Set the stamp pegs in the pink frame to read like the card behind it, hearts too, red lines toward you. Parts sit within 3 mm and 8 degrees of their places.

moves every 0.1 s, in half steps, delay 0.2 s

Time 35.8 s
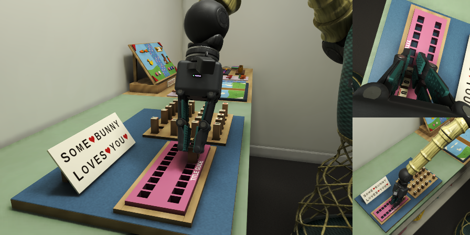C517 R506549365488590459404500527015e570423465

hold
hold
R500502500500500500511
hold
hold
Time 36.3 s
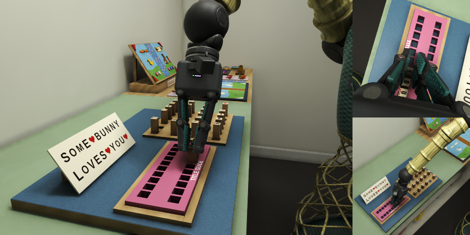C517 R506549365488590459404500527017e570423465

hold
hold
Re484506516
Re472512530
Re471516532
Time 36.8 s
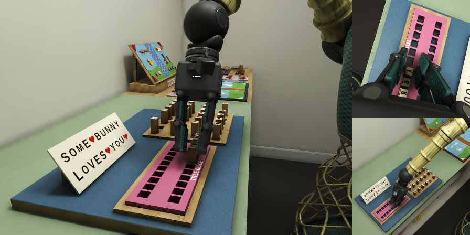C517 R506549365488590459404500527026e568424467

Re472516533
R503500499e471518532
Re471520532
Re471522532
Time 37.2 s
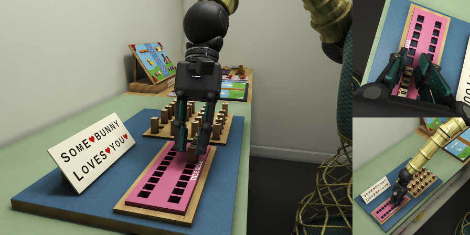C517 R506549365488590459404500527026e562427474

Re471522532
Re468526532
Re467528534
Re468532532
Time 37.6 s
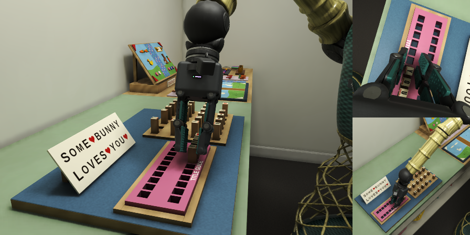C517 R507549365488590459404500527026e556432481

Re467534534
Re467538534
Re467540534
Re467544534
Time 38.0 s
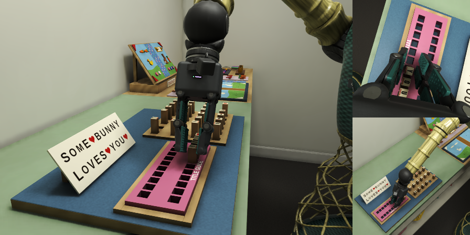C517 R506549365488590459404500527026e549439488

Re467548534
Re465554533
Re466556531
Re468560532
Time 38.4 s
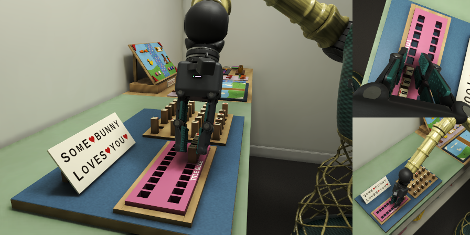C517 R506549365488590459404500527026e542449495

Re470562529
R500498500e473560528
R502476504500502500500e487526523
R505452516501508498500
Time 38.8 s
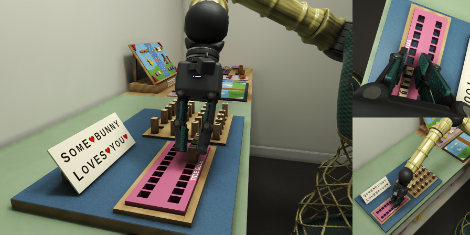C517 R506549365488590459404500527026e535462502

R517438547500524500500
R526440577500542500500e541406558
R531456600500554500500e550400565
R533476608501558498500e556404559
